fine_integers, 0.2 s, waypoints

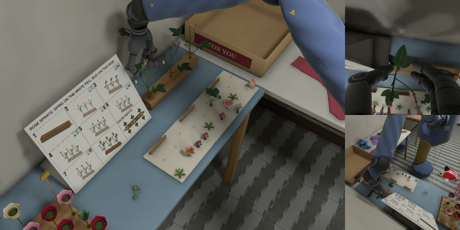R 484 -1074 175, 2 -5 -100, -80 -59 2, 44, tips 0 -34 176, 15 33 178, -15 32 178. Base. Camera 730 -60 1183, -22 -58 -78, -94 35 0
48362,-107411,17533,27698,-13978,590,4398,0,-3413,17639,1517,3251,17811,-1517,3218,17792,0,0,0

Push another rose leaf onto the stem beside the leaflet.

47145,-107811,18533,27679,-13978,637,4353,0,-3414,17740,1517,3235,17803,-1517,3196,17803,-2,1,-5
